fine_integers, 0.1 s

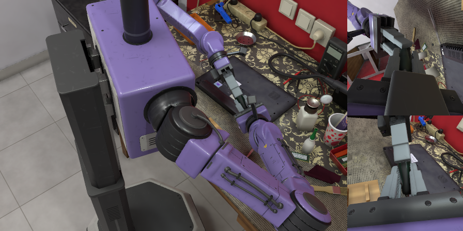R 377 9 151, 15 93 -33, 93 -3 36, 22. L 375 41 157, 10 -94 -33, 35 34 -87, 23. Base. Camera -107 -685 1096, 21 59 -78, 94 -34 -1
37678,948,15145,-13546,-17098,-13606,2175,37549,4127,15740,3440,23255,-16198,2319,0,0,0

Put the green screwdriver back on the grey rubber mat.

37726,938,15159,-13564,-17095,-13629,2,37461,4162,15732,3442,23256,-16198,4219,13,1,-2
